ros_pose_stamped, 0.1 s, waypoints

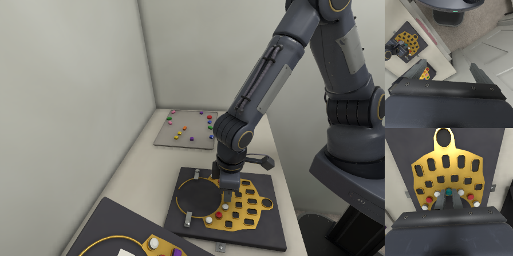R 442 -331 45, -1 0 -100, 76 65 0, 15. L 376 31 467, 0 0 -100, 0 100 0, 110. Base. Camera 722 -117 518, -50 -65 -57, -77 64 -5
right_pose: {position: {x: 0.4419, y: -0.3312, z: 0.0448}, orientation: {x: -0.416, y: -0.909, z: 0.001, w: 0.003}}
right_gripper: {position: 0.0154}
left_pose: {position: {x: 0.3761, y: 0.0310, z: 0.4667}, orientation: {x: 0.000, y: -1.000, z: 0.000, w: 0.001}}
left_gripper: {position: 0.1100}
base: {forward: 0.0000, left: 0.0000, turn_left: 0.000}

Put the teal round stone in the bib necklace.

right_pose: {position: {x: 0.4415, y: -0.3314, z: 0.0402}, orientation: {x: -0.416, y: -0.909, z: 0.001, w: 0.002}}
right_gripper: {position: 0.0000}
left_pose: {position: {x: 0.3758, y: 0.0313, z: 0.4667}, orientation: {x: 0.000, y: -1.000, z: 0.000, w: 0.000}}
base: {forward: 0.0003, left: -0.0002, turn_left: 0.000}
